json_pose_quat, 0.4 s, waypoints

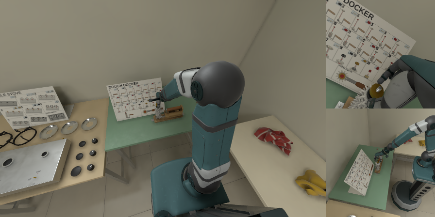R 551 107 188, 3 18 -98, 100 -6 1, 24, tips 14 19 124, 15 71 125, 6 45 66. Base. Head -10 50. Camera 16 159 778, 63 -11 -77, -17 -98 0
{"arm": {"position": [0.551, 0.107, 0.188], "rotation": [0.056, -0.726, -0.682, -0.071], "gripper": 0.024, "thumb": [0.014, 0.019, 0.124], "index": [0.015, 0.071, 0.125], "middle": [0.006, 0.045, 0.066]}, "base": [0.000, 0.000, 0.000], "head": [-0.174, 0.874]}

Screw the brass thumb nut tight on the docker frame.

{"arm": {"position": [0.549, 0.110, 0.188], "rotation": [-0.164, -0.435, -0.882, 0.073], "gripper": 0.022, "thumb": [0.015, 0.021, 0.124], "index": [0.015, 0.073, 0.125], "middle": [0.006, 0.045, 0.072]}}
